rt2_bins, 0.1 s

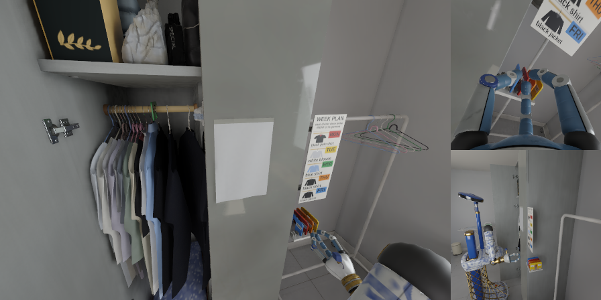R 308 -435 1111, 96 -23 14, -23 -97 2, 15, tips 0 -16 147, 13 8 146, -13 8 147. Base. Head -24 19. Camera 25 113 1659, 86 -38 -32, -41 -91 0

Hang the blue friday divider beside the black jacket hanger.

0 136 124 119 128 128 128 228 128 128 128 128 128 128 128 128 128 128 128 128 128 128
